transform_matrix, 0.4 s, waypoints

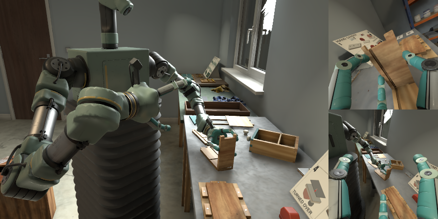R 416 -67 1200, -27 95 -13, 92 21 -34, 142, tips 0 -82 147, 71 41 147, -71 41 147. L 413 309 922, 89 -45 0, -45 -89 3, 77, tips 0 56 146, 35 -23 147, -33 -25 147. Base. Camera 853 -476 1365, -69 65 -31, 68 73 1
right matrix: 0.299 0.916 -0.267 0.416 0.214 0.209 0.954 -0.067 0.930 -0.343 -0.134 1.200; gripper: 0.142; thumb: 0.000 -0.082 0.147; index: 0.071 0.041 0.147; middle: -0.071 0.041 0.147
left matrix: 0.014 -0.454 0.891 0.413 0.021 -0.891 -0.454 0.309 1.000 0.025 -0.003 0.922; gripper: 0.077; thumb: 0.000 0.056 0.146; index: 0.035 -0.023 0.147; middle: -0.033 -0.025 0.147
base: 0.000 0.000 0.000

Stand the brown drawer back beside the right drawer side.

right matrix: 0.299 0.916 -0.267 0.416 0.214 0.209 0.954 -0.067 0.930 -0.342 -0.134 1.200
left matrix: 0.014 -0.454 0.891 0.413 0.021 -0.890 -0.455 0.308 1.000 0.025 -0.003 0.917; gripper: 0.062; thumb: 0.000 0.033 0.144; index: 0.025 -0.005 0.143; middle: -0.026 -0.013 0.145
